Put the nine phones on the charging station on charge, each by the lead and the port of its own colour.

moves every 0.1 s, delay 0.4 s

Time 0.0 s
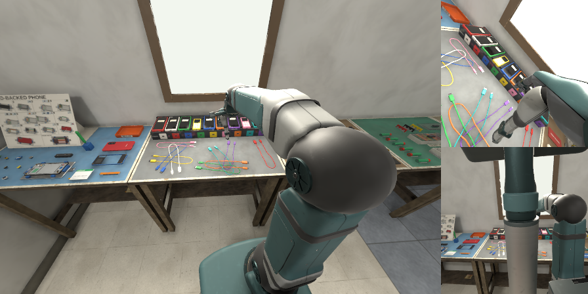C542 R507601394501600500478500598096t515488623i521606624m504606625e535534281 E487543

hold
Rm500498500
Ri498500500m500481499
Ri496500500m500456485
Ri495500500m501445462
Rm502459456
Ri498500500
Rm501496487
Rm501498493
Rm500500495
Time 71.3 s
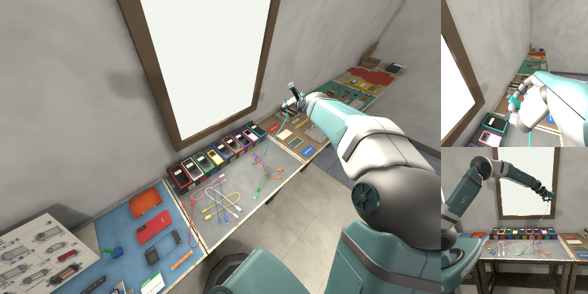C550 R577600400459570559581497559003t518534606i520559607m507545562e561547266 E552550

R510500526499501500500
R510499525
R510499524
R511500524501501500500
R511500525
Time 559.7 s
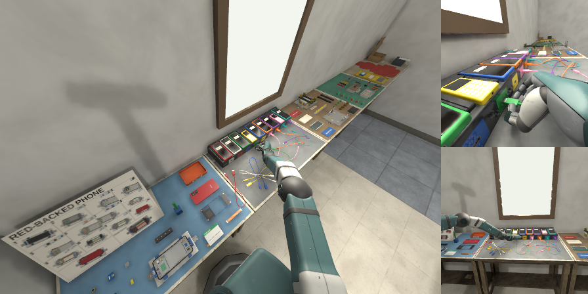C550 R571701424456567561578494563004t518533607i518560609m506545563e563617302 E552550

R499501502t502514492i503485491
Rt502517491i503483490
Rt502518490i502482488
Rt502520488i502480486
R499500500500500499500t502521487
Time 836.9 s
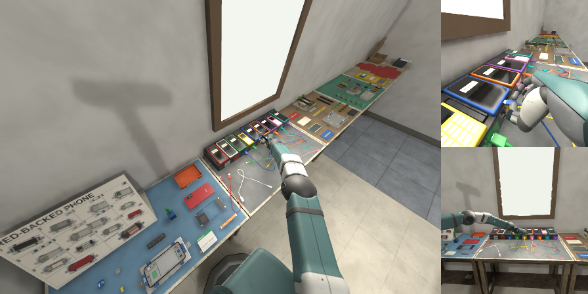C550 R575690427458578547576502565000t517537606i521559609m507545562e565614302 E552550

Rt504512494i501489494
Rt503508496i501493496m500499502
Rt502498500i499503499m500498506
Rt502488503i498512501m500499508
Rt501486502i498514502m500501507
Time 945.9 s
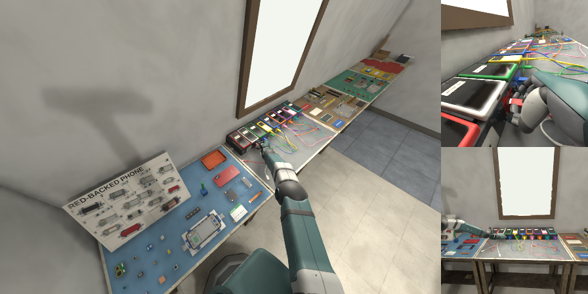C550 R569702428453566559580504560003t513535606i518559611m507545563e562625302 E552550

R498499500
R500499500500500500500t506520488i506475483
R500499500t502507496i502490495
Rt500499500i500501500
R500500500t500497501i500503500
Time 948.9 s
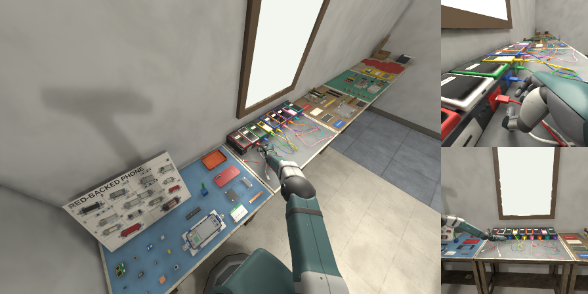C550 R575703422457568559580499560008t517531607i518563608m506544576e565616302 E552550

Rt500503501i500496501
Rm500500501
Rt500504500i500498500
Rt500500499
Rt501501498i501496498m500500499
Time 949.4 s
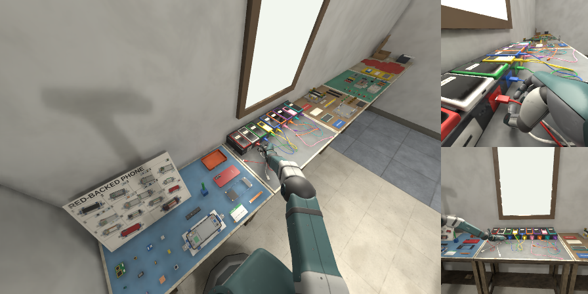C550 R575703422457568559580499560006t517531606i518560607m506543574e565616302 E552550

Rt500499500i500499500m500501500
Rt500502500i500497499m500500499
Rt500502501i500501501m500500501
hold
hold
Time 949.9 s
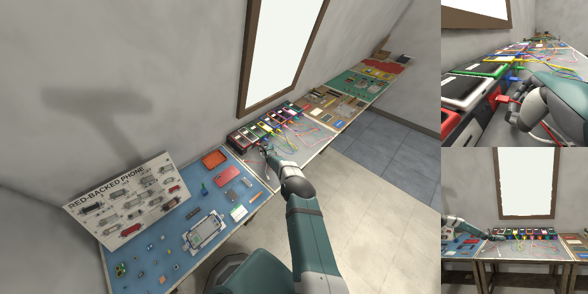C550 R575703422457568559580499560001t518534606i519557607m506544574e565616302 E552550

hold
R499499501
R499499502501499499500
R499499502
hold
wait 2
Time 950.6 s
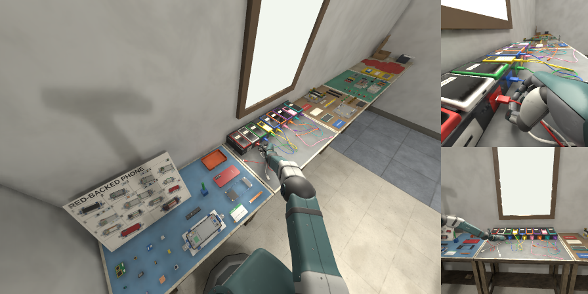C550 R575702422457568559579497561000t518536606i519558608m506543574e565617302 E552550

R499500501
R498500503t500499500
R497500504
R496499505
R495499505500500500500
R493499506500499500500i499501500
R493499507500499500500t501499502i499501501
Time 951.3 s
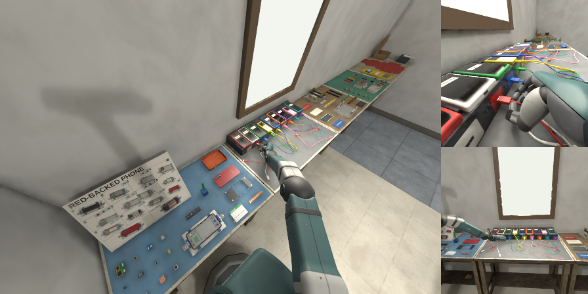C550 R574702423457568559579498561000t517536606i519558608m506543574e565618302 E552550

R492498508t502499502
R493499508t502501501i500499501m500500499
R499501501t502506498i501495499m500500497 B500500500
R500500501500500499500t503510495i502492497m500500497
Rt502510495i501491496m500500497
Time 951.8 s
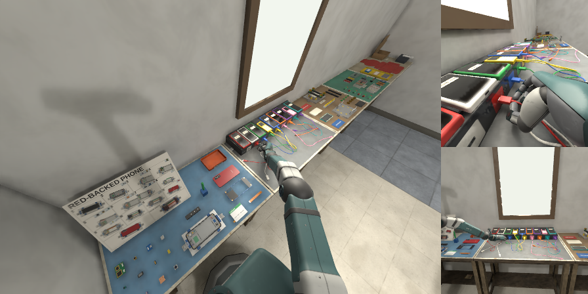C550 R573702424456568559579498561000t516536605i519557606m506543574e564619303 E552550

Rt502509496m500500497
R500499502i501493498m500500497
Rt501508497m500500497
R500499501t501505498i501496499m500500497
Rt501504499i500497500m500500497
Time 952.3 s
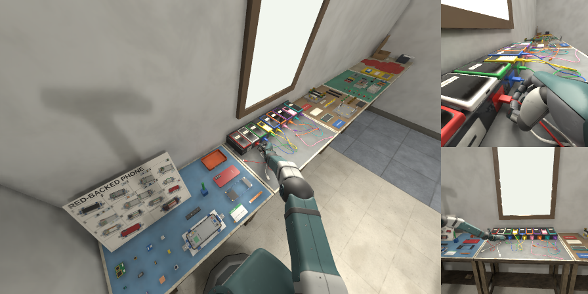C550 R574702423456568559579498561000t518541603i519553604m506543570e564618302 E552550

Rt501502500i500498501m500500497
R500500500t501501500i500500501m500500497
Ri500499501m500501498
Ri500499500
hold
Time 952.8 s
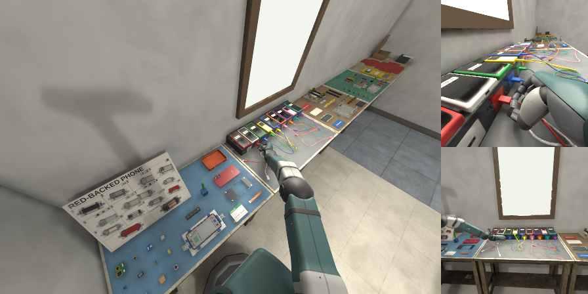C550 R574702423456568559579498561000t518541605i519552606m506544565e565618302 E552550

Rt500503499
Rt500502499i500500501m500500501
Rt500496502i499506501m500498503
Rt500489501i498512501m500499507
Rt500487500i498514501m500500505
Rt500487501i499510501m500500504
Rt500490501m500500505
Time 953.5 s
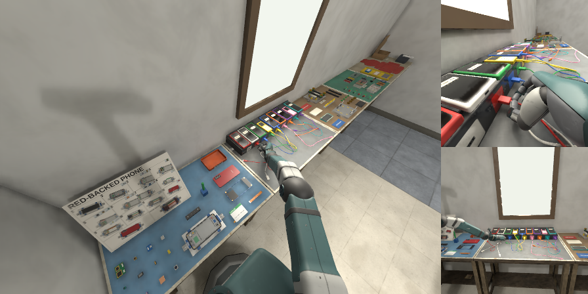C550 R574702423456568559579498561000t518540605i519552606m506544564e565618302 E552550

Rt500496501
Rt500501500
R502498498
R505494493500501500500m500500501
R509487489
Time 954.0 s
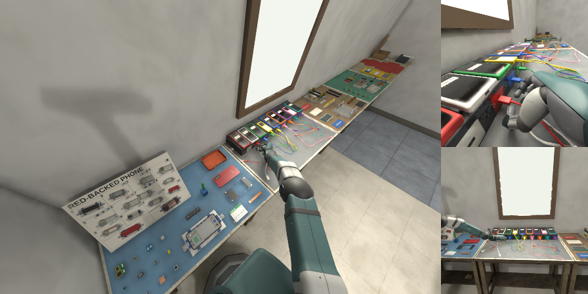C550 R574703423456568559579498561016t517524607i517567608m507543572e565618302 E552550

R510481487500502500500
R510473487
R509465488500502500500
R507466490
R504481495
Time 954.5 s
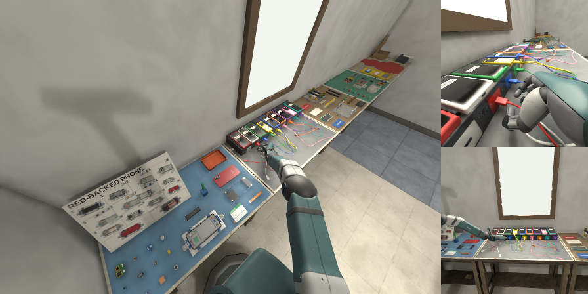C550 R577699420457568560580498560014t517526606i517567608m506543574e566609302 E552550

R501495499499500500500
hold
hold
hold
R501501493495497496500
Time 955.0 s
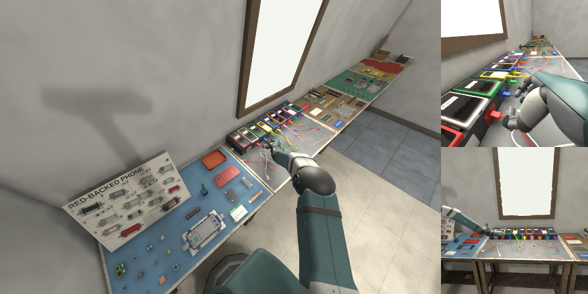C550 R580686416459568561581498558014t517526606i517567608m506543574e567596299 E552550

R501501486489494492500
R501500482487492490500
R501500483487491490500
R501501484488490489500
R501501485489489489500
